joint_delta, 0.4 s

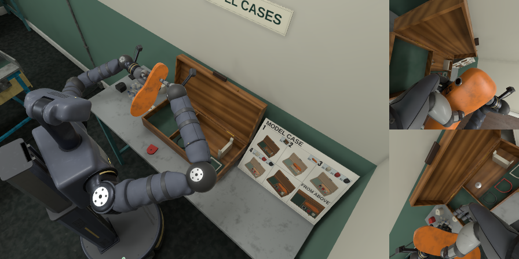R joints 116 34 -89 104 108 -55 146, 500 58 354, 0 96 -27, 50 -23 -84, 84, tips 15 -2 124, 21 96 126, 4 97 125, -12 97 122, -28 97 106. L joints 39 62 -25 107 140 -58 78, 472 169 312, -27 -90 33, -63 43 64, 53, tips 15 -13 124, 21 -81 126, 4 -81 125, -13 -80 121, -28 -76 109. Torso joints 605. Base. Camera 114 -636 1122, 36 47 -81, 80 -60 0

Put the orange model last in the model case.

R500501500501500500501499t500500500i500500500m500500500r500500500l500501500 L617537410539398553754485t506448479i500532492m501516496r500506500l500500500 B500500500
